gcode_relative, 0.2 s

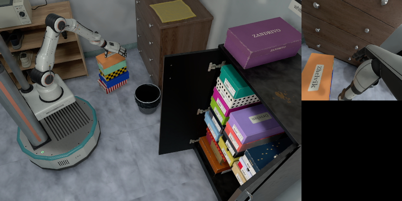R 708 173 501, 12 18 -98, 90 -43 3, 136, tips 22 -18 174, 30 151 176, 6 151 177, -18 151 172, -40 149 145. Base. Camera -84 -1327 1870, 40 50 -77, 78 -62 0

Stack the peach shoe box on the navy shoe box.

G91 G1 X9.2 Y9.6 Z-4.1 A-1.2 B-1.5 C-7.8 S136.3
